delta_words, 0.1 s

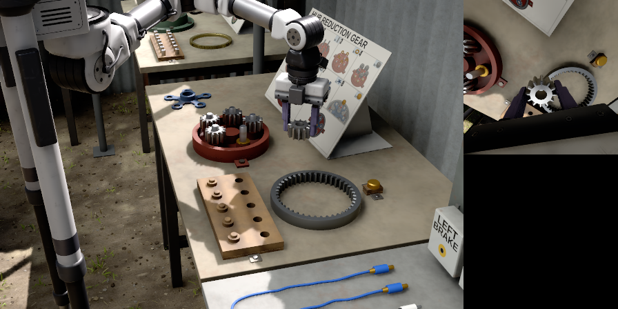R 151 597 1157, 1 100 0, 92 -1 -40, 53. Base. Camera 726, -1 50 87, 100 1 0

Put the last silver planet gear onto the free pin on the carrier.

R left 46 away 39 cw 3 close 12 B500500500
